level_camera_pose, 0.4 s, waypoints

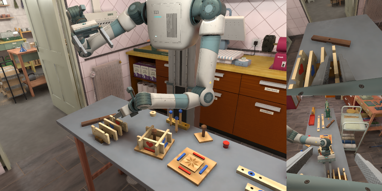R -231 189 954, 51 62 -60, -81 11 -58, 128. L -181 573 960, -59 60 54, 67 0 74, 26. Base. Camera 1491, -3 43 90, 100 7 0
R442547489551562440419511442128 L455643490441560554567500574026 B500500500

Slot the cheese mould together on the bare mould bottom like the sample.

L451654493
